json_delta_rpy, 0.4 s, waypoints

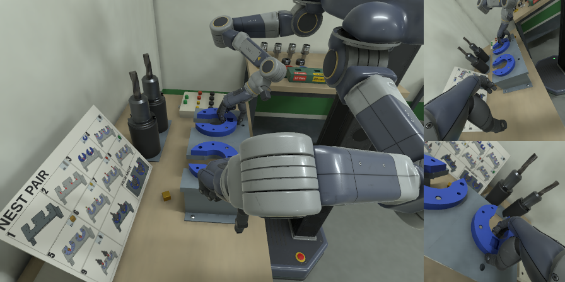R 324 2 147, 3 -3 -100, 100 -1 3, 37, tips 15 19 124, 24 71 125, 7 71 126, -10 43 56, -22 42 51. L 345 479 291, 0 0 -100, -34 94 0, 73, tips 14 -3 124, 24 -90 125, 6 -91 125, -10 -40 66, -21 -39 60. Base. Camera 379 738 656, 1 -77 -64, -100 -5 3

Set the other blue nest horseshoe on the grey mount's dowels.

{"right": {"position": {"x": -0.7, "y": 0.1, "z": -2.8}, "rotation": {"roll": -0.1, "pitch": -0.1, "yaw": 0.0}, "grip": 0.47, "thumb": {"thumb_x": -0.1, "thumb_y": -5.0, "thumb_z": 0.1}, "index": {"index_x": 0.0, "index_y": 5.4, "index_z": 0.7}, "middle": {"middle_x": 0.2, "middle_y": 5.1, "middle_z": 0.2}, "ring": {"ring_x": -0.1, "ring_y": 0.3, "ring_z": -0.2}, "little": {"little_x": 0.3, "little_y": 0.0, "little_z": 0.0}}, "left": {"position": {"x": 0.1, "y": 0.1, "z": 0.1}, "thumb": {"thumb_x": 0.1, "thumb_y": -0.1, "thumb_z": 0.0}, "index": {"index_x": 0.1, "index_y": -0.7, "index_z": 0.1}, "middle": {"middle_x": 0.0, "middle_y": 0.2, "middle_z": 0.0}, "ring": {"ring_x": 0.0, "ring_y": -0.3, "ring_z": -0.1}, "little": {"little_x": 0.3, "little_y": 0.1, "little_z": 0.0}}, "base": {"forward": 0.1, "left": 0.1, "turn_left": 0.0}}
